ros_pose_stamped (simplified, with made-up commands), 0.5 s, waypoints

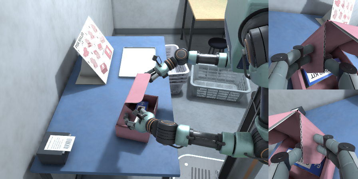R 449 -100 163, 75 53 -40, 39 -84 -37, 2, tips 0 -9 146, 12 8 147, -12 13 147. L 457 134 164, 71 -58 -40, -45 -81 38, 3, tips 0 10 146, 12 -7 146, -12 -12 146. Base. Camera 278 776 877, 18 -74 -65, -98 -22 -2
right_pose: {position: {x: 0.4490, y: -0.0999, z: 0.1633}, orientation: {x: -0.832, y: -0.080, z: -0.478, w: 0.270}}
right_gripper: {position: 0.0022}
right_thumb: {thumb_x: 0.0000, thumb_y: -0.0088, thumb_z: 0.1465}
right_index: {index_x: 0.0115, index_y: 0.0077, index_z: 0.1466}
right_middle: {middle_x: -0.0115, middle_y: 0.0132, middle_z: 0.1465}
left_pose: {position: {x: 0.4574, y: 0.1340, z: 0.1636}, orientation: {x: 0.828, y: -0.111, z: 0.467, w: 0.289}}
left_gripper: {position: 0.0027}
left_thumb: {thumb_x: 0.0000, thumb_y: 0.0099, thumb_z: 0.1460}
left_index: {index_x: 0.0115, index_y: -0.0074, index_z: 0.1459}
left_middle: {middle_x: -0.0115, middle_y: -0.0124, middle_z: 0.1463}
base: {forward: 0.0000, left: 0.0000, turn_left: 0.000}

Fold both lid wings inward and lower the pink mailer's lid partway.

right_pose: {position: {x: 0.4342, y: -0.0906, z: 0.1418}, orientation: {x: -0.765, y: -0.076, z: -0.576, w: 0.278}}
right_gripper: {position: 0.0000}
right_thumb: {thumb_x: 0.0000, thumb_y: 0.0047, thumb_z: 0.1400}
right_index: {index_x: 0.0115, index_y: -0.0016, index_z: 0.1431}
right_middle: {middle_x: -0.0115, middle_y: 0.0017, middle_z: 0.1433}
left_pose: {position: {x: 0.4437, y: 0.1272, z: 0.1440}, orientation: {x: 0.761, y: -0.106, z: 0.565, w: 0.301}}
left_gripper: {position: 0.0000}
left_thumb: {thumb_x: 0.0000, thumb_y: -0.0021, thumb_z: 0.1410}
left_index: {index_x: 0.0115, index_y: -0.0002, index_z: 0.1429}
left_middle: {middle_x: -0.0115, middle_y: 0.0005, middle_z: 0.1427}
base: {forward: 0.0002, left: 0.0000, turn_left: 0.000}
